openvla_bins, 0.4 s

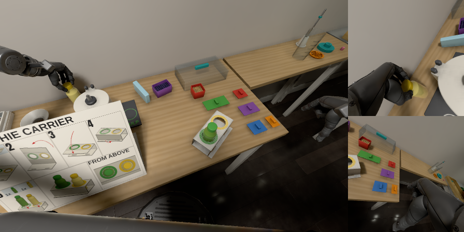R 454 19 509, 0 57 82, 7 -82 57, 71, tips 16 -12 123, 15 104 124, 6 43 74, -9 41 66, -21 39 59. L -442 -127 642, 0 57 82, -11 81 -57, 27, tips 15 -26 124, 22 -67 125, 4 -68 125, -12 -62 122, -27 -64 109. Base. Camera 606, 0 -57 -82

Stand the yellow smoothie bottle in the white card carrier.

128 128 127 128 128 128 190 128 128 128 128 128 128 128 128 128 128 128 128 128 128 128 128 86 66 128 128 128 31 128 123 126 128 131 127 128 130 127 128 128 128 128 128 128 128 128 128
